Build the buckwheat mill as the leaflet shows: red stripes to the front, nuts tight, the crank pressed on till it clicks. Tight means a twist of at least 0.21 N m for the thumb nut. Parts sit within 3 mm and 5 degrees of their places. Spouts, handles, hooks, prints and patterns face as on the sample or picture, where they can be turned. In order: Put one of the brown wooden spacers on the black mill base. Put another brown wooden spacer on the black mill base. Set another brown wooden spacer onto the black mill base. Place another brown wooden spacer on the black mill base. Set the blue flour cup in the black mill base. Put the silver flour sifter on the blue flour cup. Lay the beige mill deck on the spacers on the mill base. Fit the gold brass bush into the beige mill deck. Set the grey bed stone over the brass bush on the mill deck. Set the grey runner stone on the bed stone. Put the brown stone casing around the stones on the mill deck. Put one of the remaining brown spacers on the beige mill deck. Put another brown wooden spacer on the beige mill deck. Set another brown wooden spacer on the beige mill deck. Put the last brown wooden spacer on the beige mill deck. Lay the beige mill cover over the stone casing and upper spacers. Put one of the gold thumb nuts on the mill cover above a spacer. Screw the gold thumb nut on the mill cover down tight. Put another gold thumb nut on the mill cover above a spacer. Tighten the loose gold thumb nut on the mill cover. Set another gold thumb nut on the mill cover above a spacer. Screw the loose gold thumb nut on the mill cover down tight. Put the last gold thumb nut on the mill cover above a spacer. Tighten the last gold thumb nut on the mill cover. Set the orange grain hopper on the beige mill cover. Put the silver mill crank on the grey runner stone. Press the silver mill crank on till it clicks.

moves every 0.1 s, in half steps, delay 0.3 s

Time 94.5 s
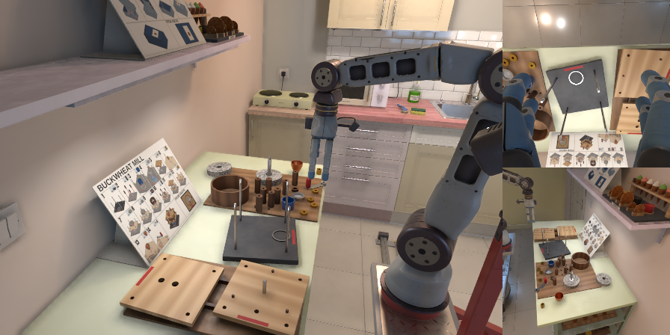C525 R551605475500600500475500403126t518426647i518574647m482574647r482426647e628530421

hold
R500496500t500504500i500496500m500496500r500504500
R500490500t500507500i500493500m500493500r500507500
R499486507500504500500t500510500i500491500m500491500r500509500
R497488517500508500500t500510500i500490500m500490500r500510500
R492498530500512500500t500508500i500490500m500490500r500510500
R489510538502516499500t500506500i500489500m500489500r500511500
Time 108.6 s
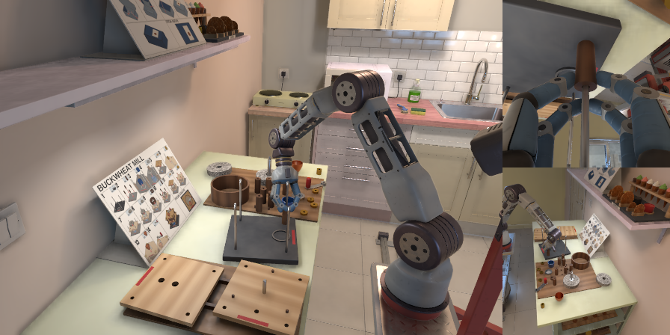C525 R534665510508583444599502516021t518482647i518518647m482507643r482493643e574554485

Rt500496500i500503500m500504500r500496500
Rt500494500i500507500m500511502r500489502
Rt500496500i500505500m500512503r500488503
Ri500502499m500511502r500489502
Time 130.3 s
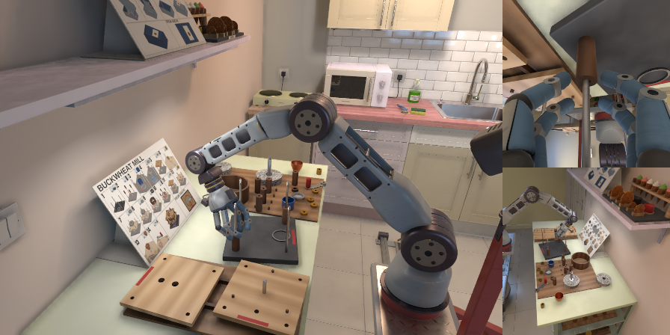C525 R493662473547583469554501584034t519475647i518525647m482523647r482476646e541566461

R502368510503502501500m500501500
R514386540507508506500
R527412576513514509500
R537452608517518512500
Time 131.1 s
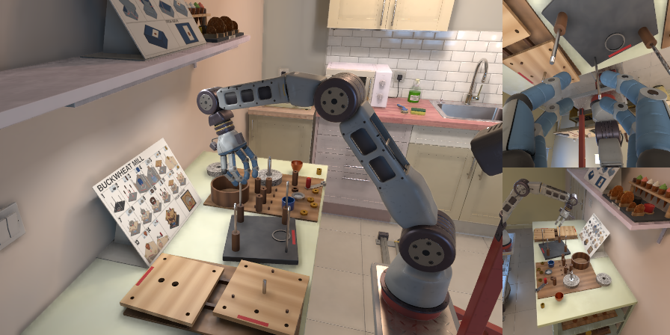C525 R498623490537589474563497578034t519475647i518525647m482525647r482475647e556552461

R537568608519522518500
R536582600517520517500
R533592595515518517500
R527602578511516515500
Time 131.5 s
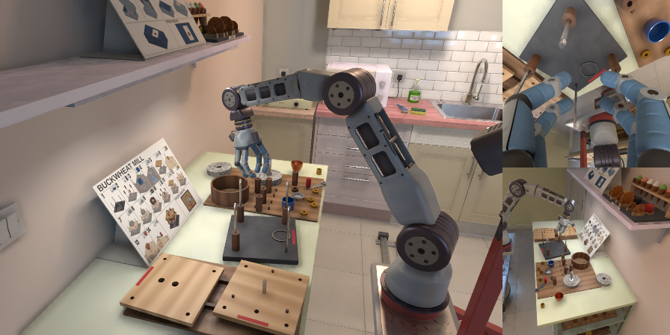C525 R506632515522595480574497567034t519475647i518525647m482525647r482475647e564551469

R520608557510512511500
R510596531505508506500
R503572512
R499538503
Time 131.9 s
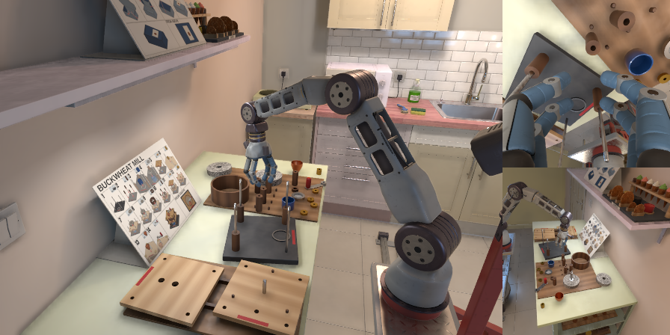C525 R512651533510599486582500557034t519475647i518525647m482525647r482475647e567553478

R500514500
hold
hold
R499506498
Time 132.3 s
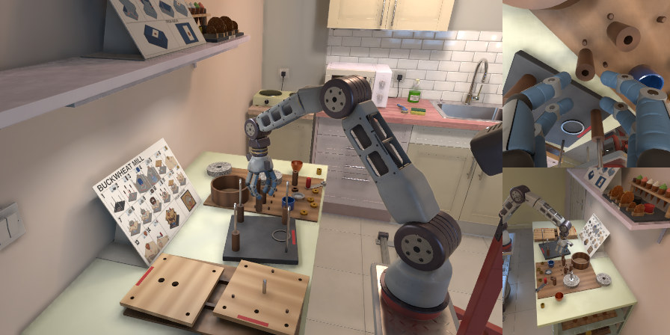C525 R512664536508599487584500555034t519475647i518525647m482525647r482475647e565557483

R499514498
R499522498
R500524500
R500524500
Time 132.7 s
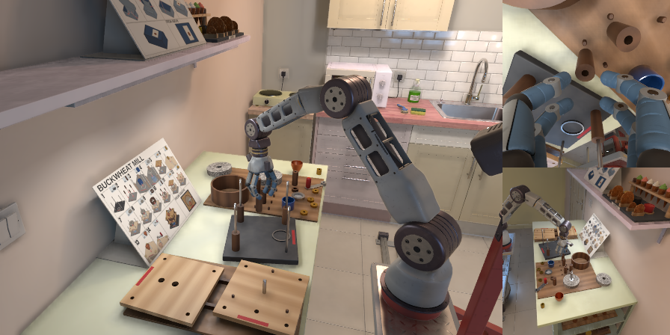C525 R512665535508599488584500555034t519475647i518525647m482525647r482475647e565557483

R500518500t500503500i500498500m500498500r500502500
R500512500t500506500i500494500m500494500r500505500
Rt500509500i500491500m500491500r500509500
Rt500506500i500495500m500494500r500510500
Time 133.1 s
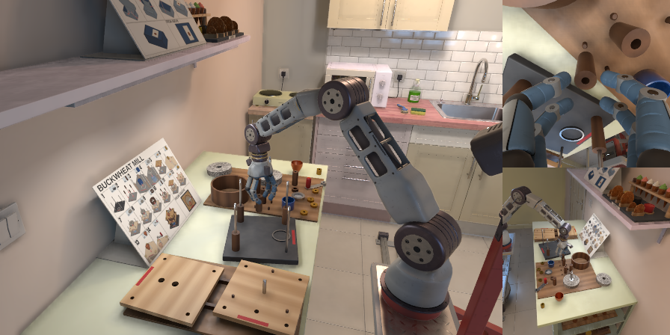C525 R512669535508599488584500555034t519475647i518525647m482525647r482475647e564559484

Rt500506500i500494500m500494500r500505500
Rt500502499i500497499m500498499r500501499
Rt500505498i500492497m500494498r500504498
Rt500509496i500486495m500490496r500509496
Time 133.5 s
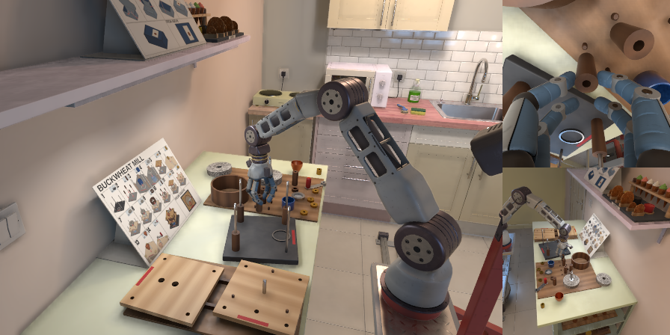C525 R512671535508599488584500555022t519482647i518520647m482517647r482484647e564559484

R498498501t500510496i500486495m500490496r500510496
Ri500486495
Rm500497499r500503499
hold
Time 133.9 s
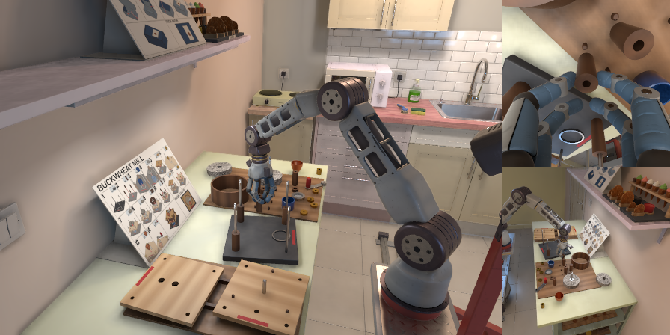C525 R512670535508599488584500555020t519483647i518518647m482509644r482490644e564559484

hold
R500488500
R502470499
R501446497500498500500
R504426489500496500500
R510410469500492500500
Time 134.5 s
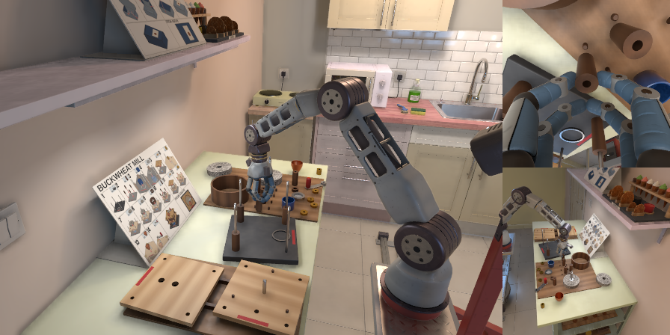C525 R512669535508599488584500555019t519483647i518518647m482507643r482493643e564559484

R519402442500490500500
R526412419499488498500
R530422404499486498500
R531436397499484498500
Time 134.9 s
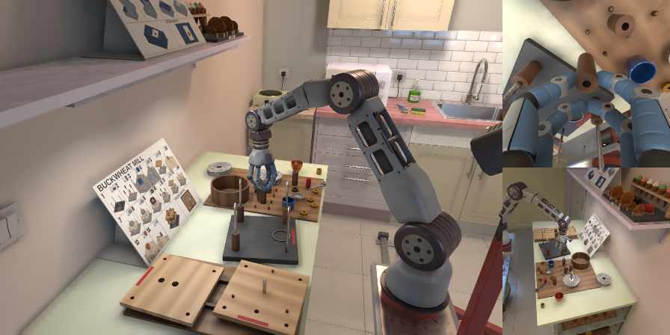C525 R514653531508599488582500558019t519483647i518518647m482507643r482493643e568553479

R536438393499484498500
R536442393499484498500
R534440394499486498500
R534440394499486498500
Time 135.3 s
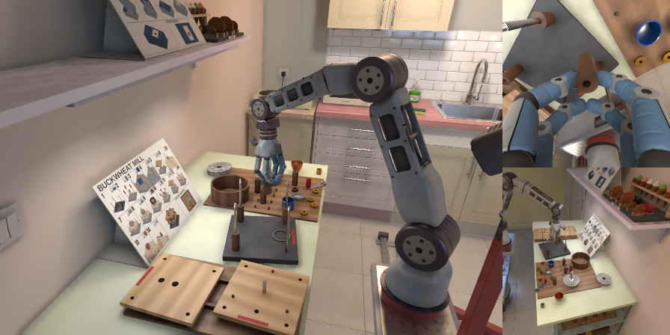C525 R520638512510599489575500566019t519483647i518518647m482507643r482493643e579541463

R534442394497486499500
R533446392497486499500
R533458396497488499500
R526488419
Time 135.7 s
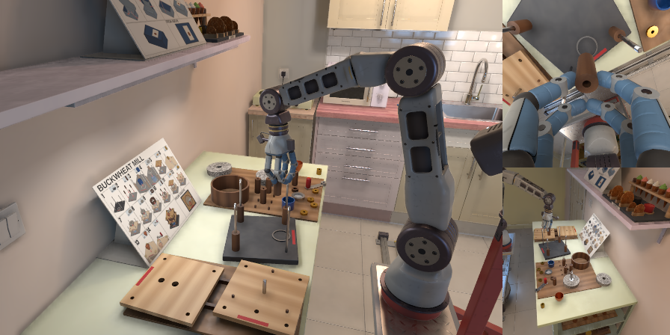C525 R527625490512599491568499573019t519483647i518518647m482507643r482493643e592533446

R516516449499498498500
R504522476
R503508492
hold
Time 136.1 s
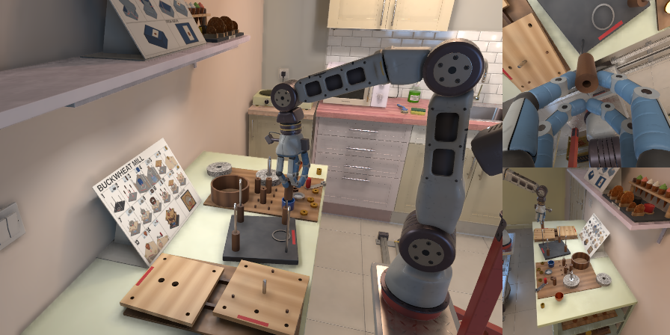C525 R533619471512599491563499578019t519483647i518518647m482507643r482493643e606530435

hold
R498502501
R500506500
R500510500
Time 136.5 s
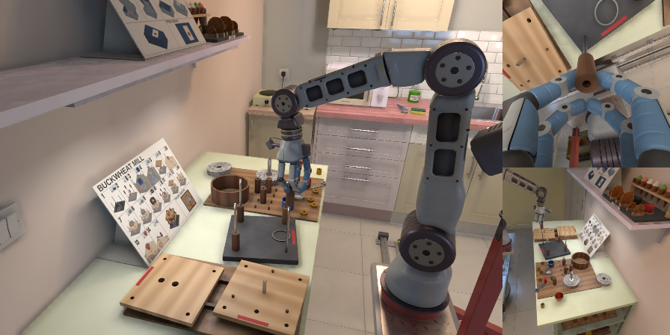C525 R534621469513599491563499578019t519483647i518518647m482507643r482493643e606529434

R500510500
R498510501
R500508500
R500508500
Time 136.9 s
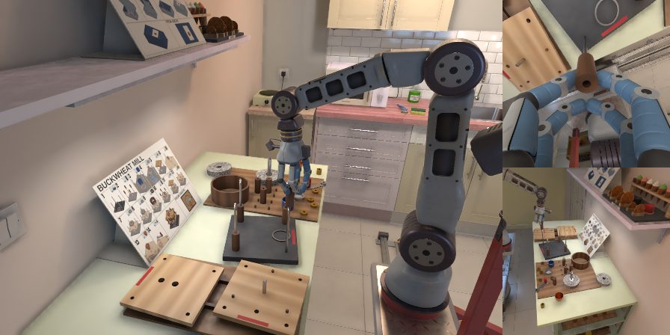C525 R534623469513599491563499578019t519483647i518518647m482507643r482493643e606529434

R500506500
hold
hold
R500530500
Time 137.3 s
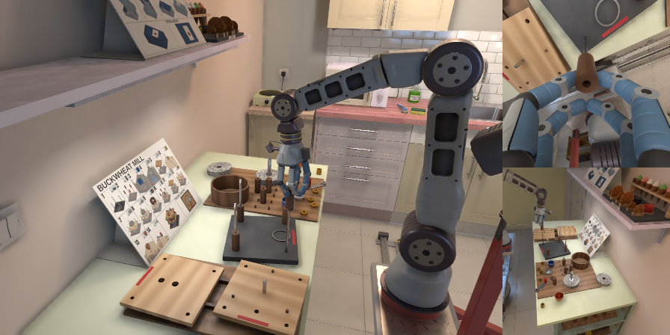C525 R534624469513599491563499578019t519483647i518518647m482507643r482493643e605530435

R500560500496500495500
R498578501489500485500
R495574504481500478500
R494570505478500473500
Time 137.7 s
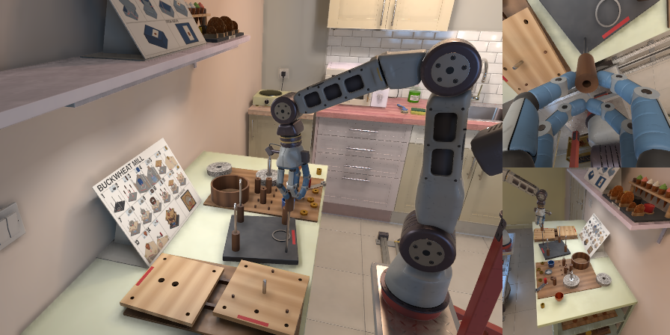C525 R534628469513599491563499578019t519483647i518518647m482507643r482493643e605530435

R494566505477500471500
R494568505477500471500
R494574505477500473500
R495578503484500481500
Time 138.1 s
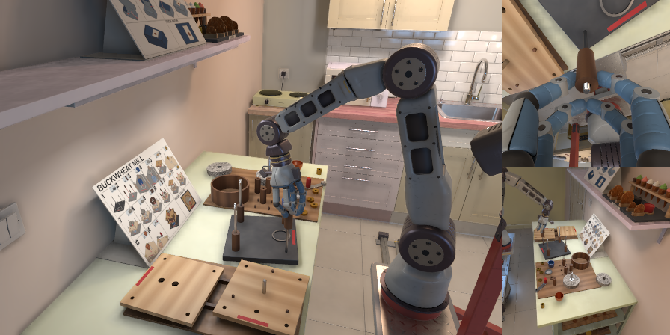C525 R534643470529593478562499578019t519483647i518518647m482507643r482493643e589533444

R496576502491500491500
R500556500498500496500
R501536502
R500516500
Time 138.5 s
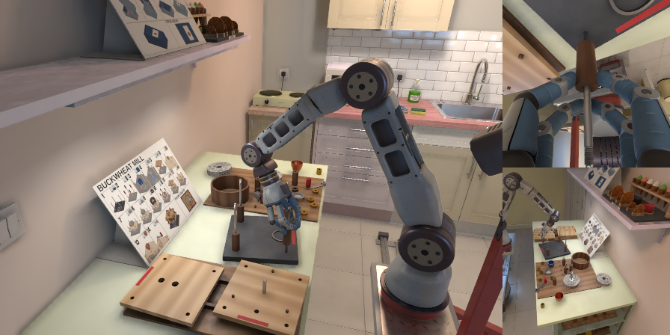C525 R533658470544583466562499578019t519483647i518518647m482507643r482493643e570543455

hold
hold
hold
Rt500505499i500493498m500499500r500501500
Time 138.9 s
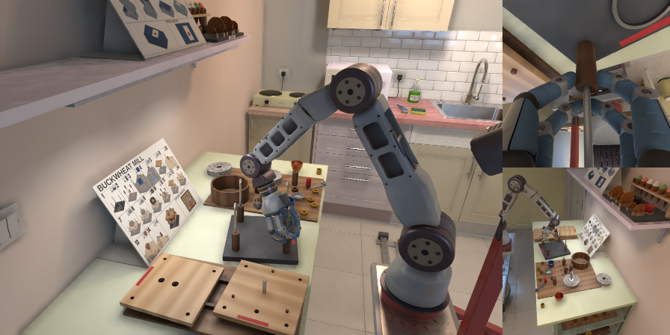C525 R533665470545583466562499578019t519483647i518518647m482507643r482493643e564546458

R500500500t500501500i500499500m500499500r500501500
Rt500499500i500501500m500501500r500499500
hold
Rt500499500i500501500m500502500r500498500
Rm500502500r500498500
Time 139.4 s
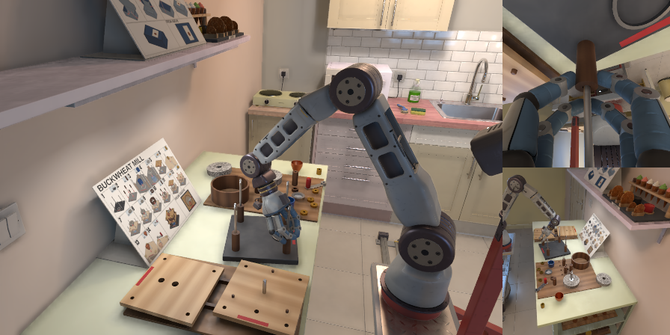C525 R533665470544583466562499578021t519482647i518519647m482507643r482493643e565546458

Rt500495499i500505499m500506500r500494500
Rt500494499i500506499m500512502r500489502
Ri500504500m500513503r500488503
Rt500498500i500501500r500490502
R500496500m500506501r500494501
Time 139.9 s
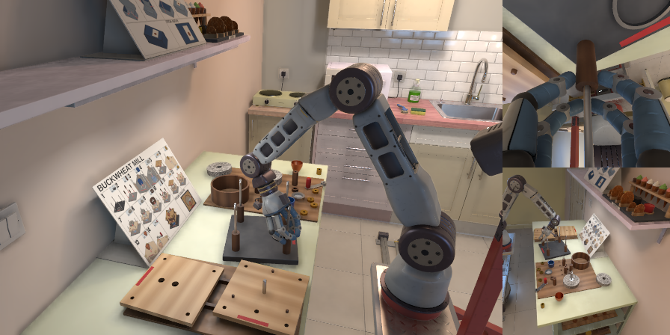C525 R533665470544583466562499578026t519480647i518522647m482510643r482490643e565546458

R500478500r500497501
R500452500
R500418500r500499501
R500394500t500498500i500502500m500503500r500497500
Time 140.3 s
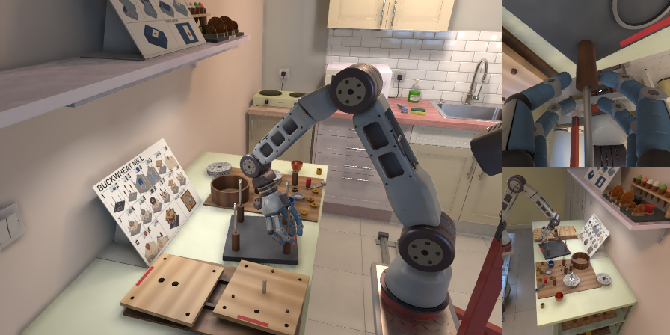C525 R533665470545583466562499578034t519475646i518525647m482522646r482477646e565546458

R501378502500502500500t500494500i500505500m500506500r500494500
R500376509503502501500t500491500i500508500m500509500r500491500
R504384536509506505500i500507500
R508402569513510509500m500505500
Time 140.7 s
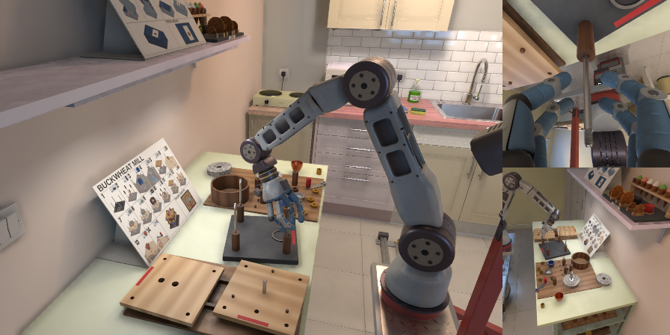C525 R533650470544583466562499578035t519475646i518525647m482524646r482475647e572541454

R511430599517514512500
R510458617519516513500
R512482625522516514500r500499500
R513500626523516516500
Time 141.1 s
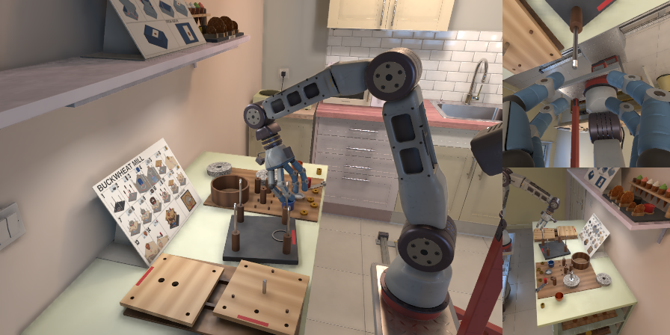C525 R533627477539587469566497575051t519466646i518533647m482533646r482467647e583536450

R512520625524518518500
R513538622525520519500
R513552618523518520500
R512564611520518519500
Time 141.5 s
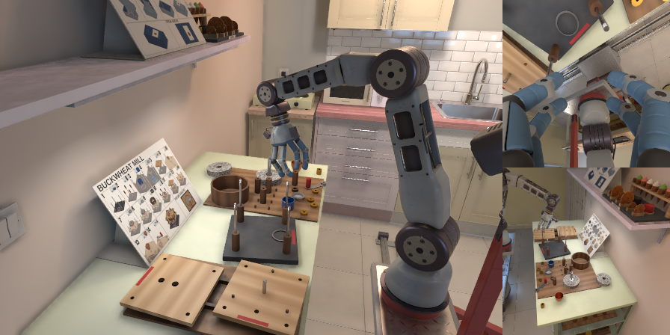C525 R535621502527594478574494567052t519466646i518534647m482534646r482466647e587536455

R510576606519518518500
R509584595517516517500
R508600578514512516500
R505614557512510512500
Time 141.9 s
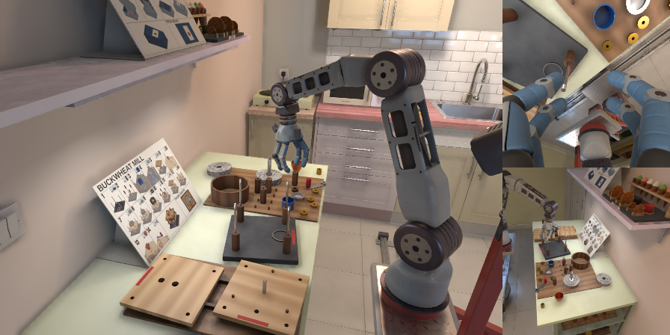C525 R537631527512599490583496555052t519466646i518534647m482534646r482466647e588538464

R503622530
R500620509
R499598498
R499568498
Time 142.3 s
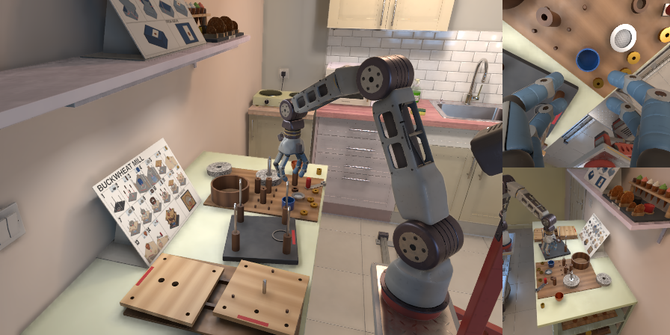C525 R539650543501600498589500546052t519466646i518534647m482534646r482466647e585543474

R499534498
R500514500
hold
hold
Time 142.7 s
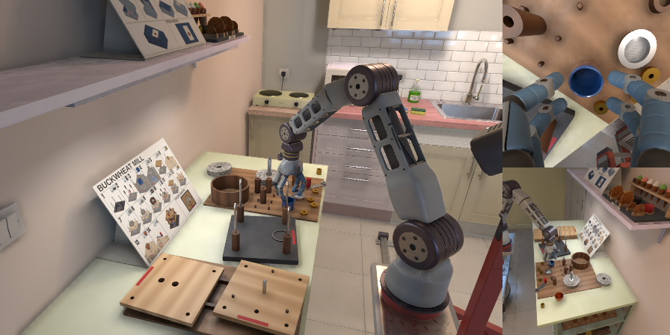C525 R539670545500600499589500546052t519466646i518534647m482534646r482466647e581549482

R499506498
R499514498
R500524500
R500528500
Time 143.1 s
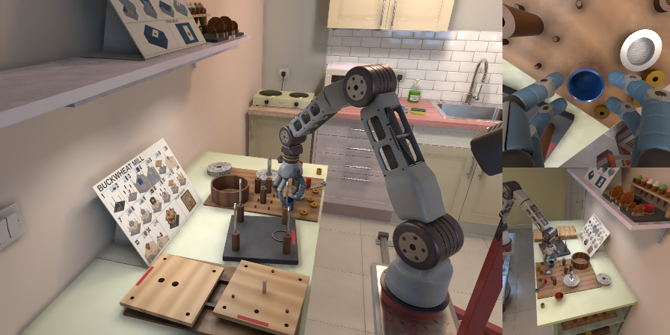C525 R539672545500600500589500546052t519466646i518534647m482534646r482466647e580550483

R500526500
R498518501t500502500i500498500m500499500r500502500
R500510500t500505500i500495500m500495500r500505500
R500506500t500508500i500491500m500492500r500508500
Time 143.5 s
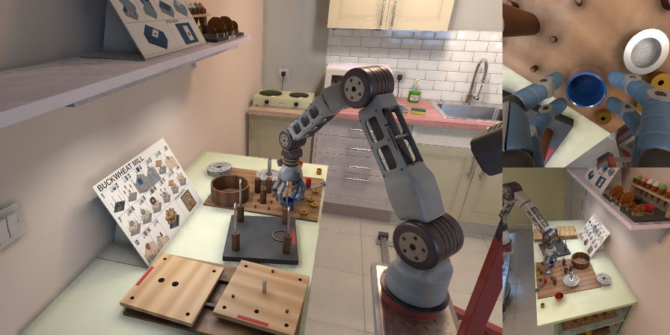C525 R539676544500600500589500546052t519466646i518534647m482534646r482466647e579551484

Rt500505500i500495500m500490500r500505500
Rt500505500i500495500m500496500r500505500
R500498500t500501500i500499500m500500501r500501500
Rt500506499i500491498m500493499r500509498
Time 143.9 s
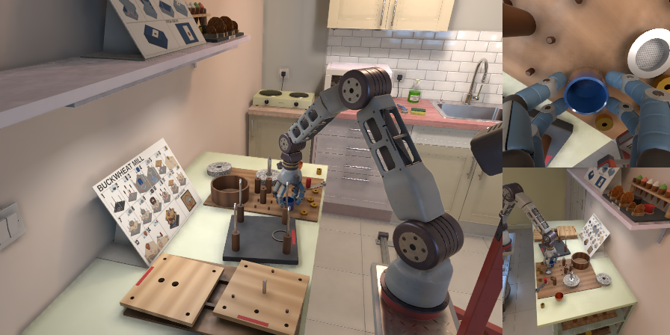C525 R539679544500600500589500546043t519471647i518529647m482530646r482470647e578552486

Rt500511497i500483495m500484495r500516495
Rt500514495i500479493m500479493r500520493
Rm500481493r500519494
hold
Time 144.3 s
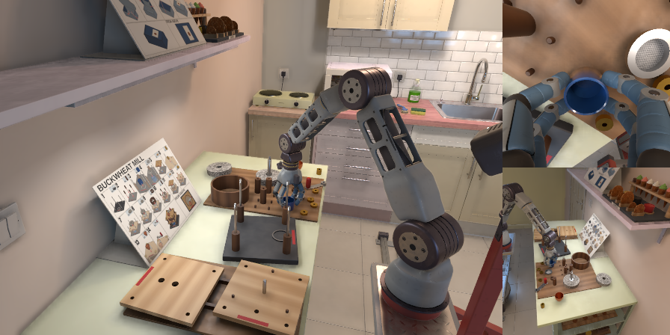C525 R539679544500600500589500546037t519474647i518526647m482526647r482474646e578552486

R500496500
R500486500m500482494
R500472500
R500450500
R499426498500498500500
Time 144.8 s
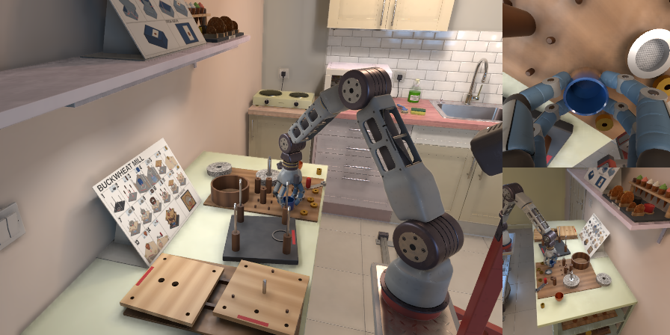C525 R539678544500600500589500546034t519475646i518525646m482525646r482475646e578552485

R497402488500494500500
R494388474500490500500
R490384456500488500500
R487388444500486500500
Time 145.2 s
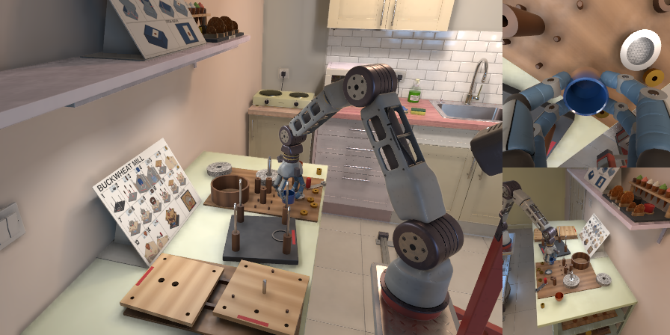C525 R539669544500600500589500546034t519475646i518525646m482525646r482475646e581549481

R487396433500484500500
R485402425500484500500
R483410415499484498500
R481420407499484498500
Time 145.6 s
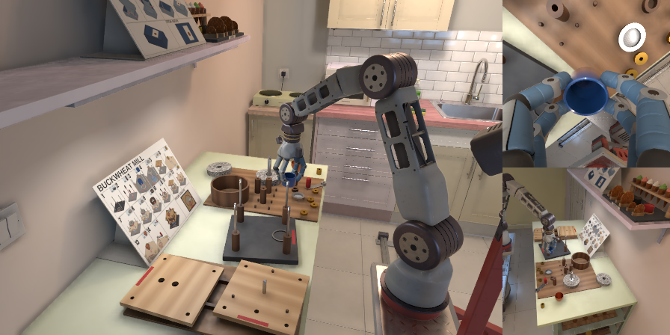C525 R537646537500600500585500553034t519475646i518525646m482525646r482475646e587540468

R478444396498484501500
R478470387498486501500
R477510389500486500500
R479544399500488500500
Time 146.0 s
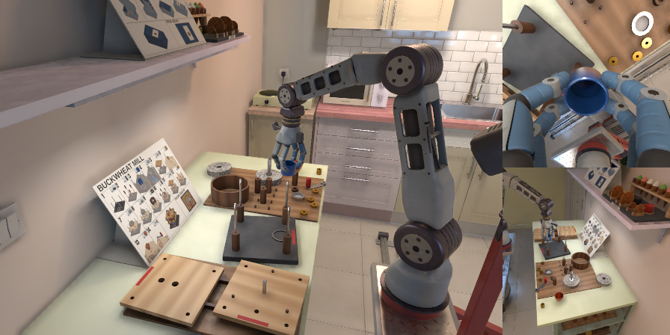C525 R533627520500600501578499563034t519475646i518525646m482525646r482475646e594534453

R486584432
R493608466
R498624490
R500624496498498501500
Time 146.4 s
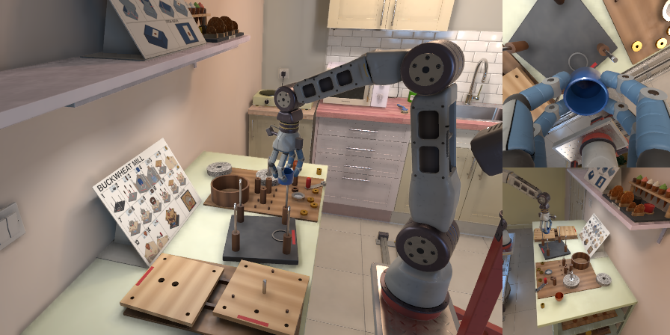C525 R529627497500600501571499570034t519475646i518525646m482525646r482475646e599531442

R500622500
R500616500500500500500
R500594500
R500566500
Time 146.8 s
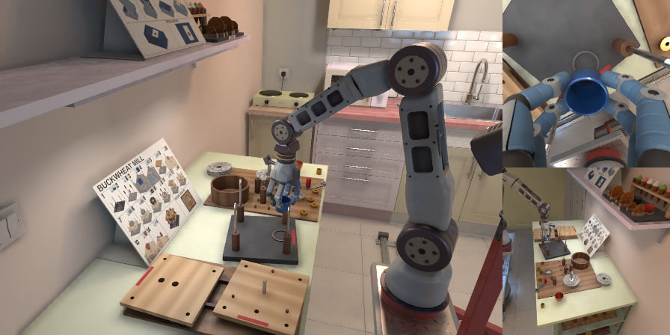C525 R528651493500600501570500571034t519475646i518525646m482525646r482475646e591533447

R500534500
hold
hold
hold
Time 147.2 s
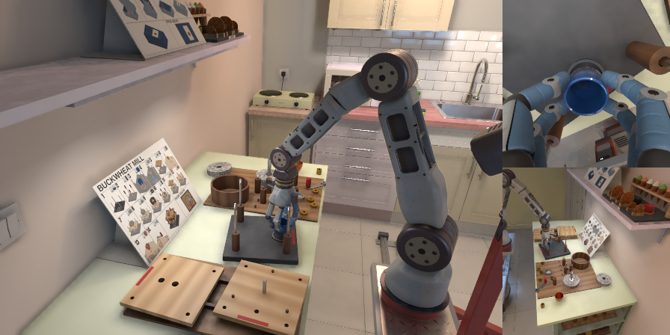C525 R528671493500600500570500571034t519475646i518525646m482525646r482475646e581538455

hold
R501504502
R501508502
R500510500
R500510500
R500508500
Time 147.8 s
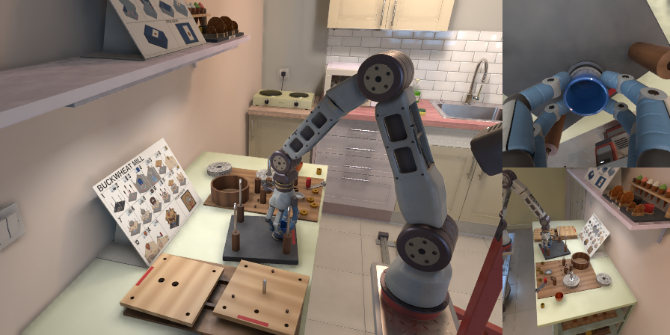C525 R528672493500600501570500571034t519475646i518525646m482525646r482475646e580538456

R500508500
hold
hold
hold
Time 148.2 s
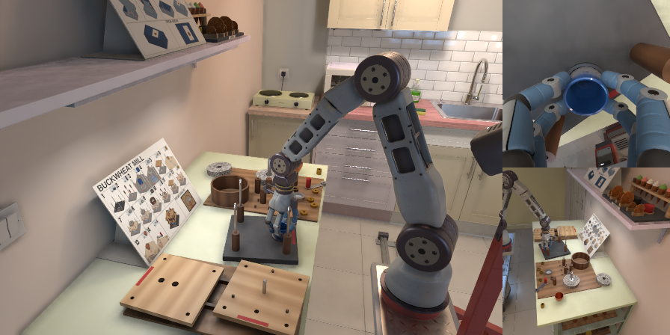C525 R528675493500600501570500571034t519475646i518525646m482525646r482475646e578539457

R500502500t500506498i500490497m500490497r500509497
Rt500501500i500499500m500499500r500501500
Rt500499500i500501500m500501500r500499500
R500500500
Rt500499500i500501500m500501500
Rr500499500
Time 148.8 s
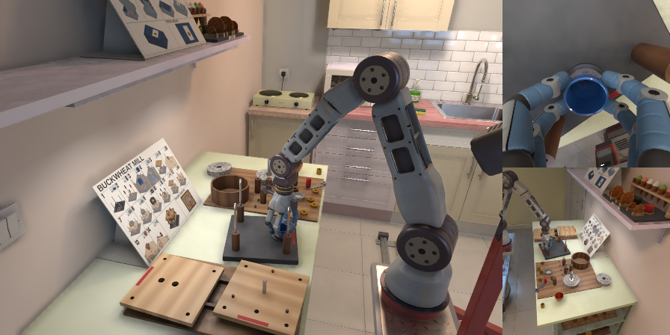C525 R528675493500600501570500571038t519473646i518527647m482527646r482473646e578539457

Rt500495500i500505500m500505500r500495500
Rt500494500i500507500m500507500r500493500
Rm500505500r500495500
R500496500t499499500i500502500
R500476500
R500450500
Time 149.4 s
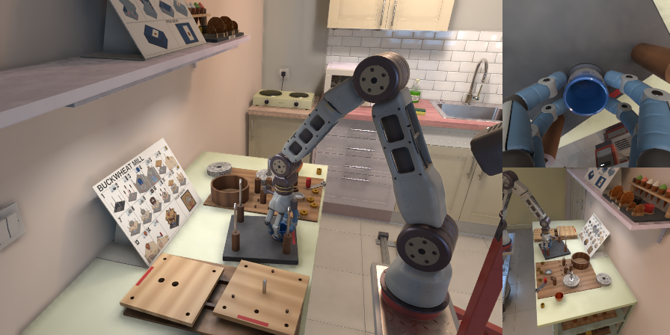C525 R528675493500600501570500571047t519469646i518531647m482531646r482469646e578539457

R500414500
R498388501
R500370500
R500368504t500498500i500502500m500502500r500498500
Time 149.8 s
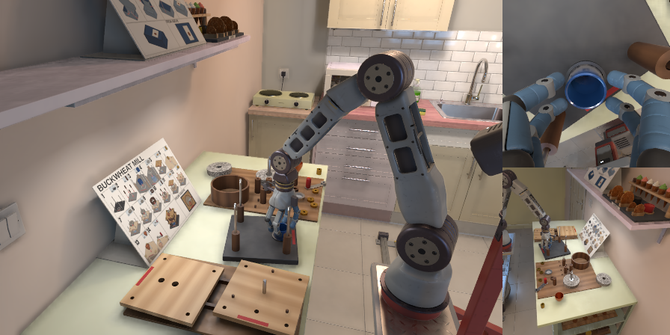C525 R528670493500600501570500571050t518467646i518533647m482533646r482467646e581538455

R508370521t500497500i500503500m500503500r500497500
R514382544500502500500
R524404575500504500500
R532430602499504498500
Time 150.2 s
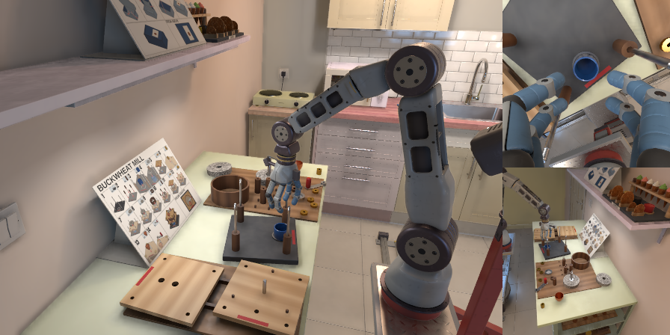C525 R528646493500600501570500571050t518467646i518533647m482533646r482467646e594532445

R538458619499504498500
R541482625499504498500
R541512625500506500500
R540540623500506500500
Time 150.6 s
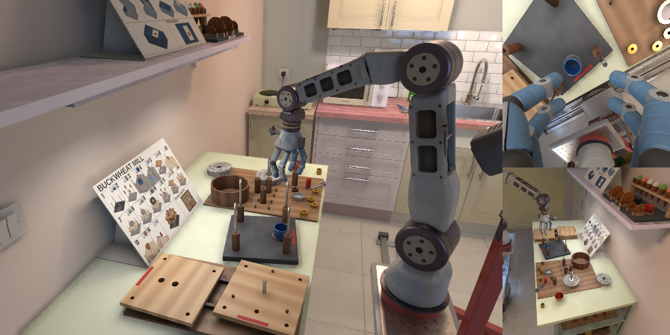C525 R533625507500600501572500570055t518465646i518535646m482535646r482464646e599531445

R537562613
R534578606502504499500
R532590596502504499500
R529598590502504499500
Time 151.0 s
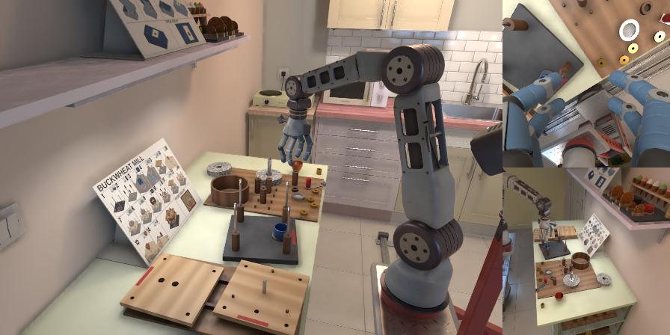C525 R541626532500600499574501567055t518465646i518536646m482536646r482464646e594535459

R527606580502504499500
R522612567502504499500
R513620542
R506620522
